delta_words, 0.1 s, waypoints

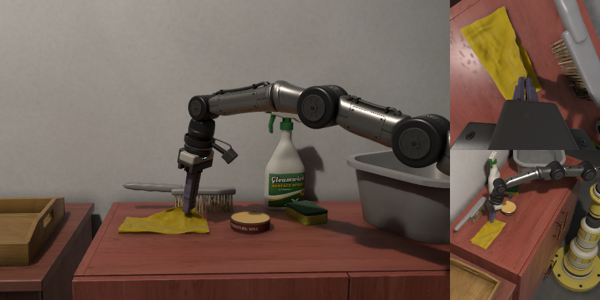R -81 348 1139, -16 98 12, 54 -2 84, 2. Camera 1213, 0 18 98, 100 -1 0

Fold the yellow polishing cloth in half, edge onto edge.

R right 3 down 1 away 4 ccw 9 open 2
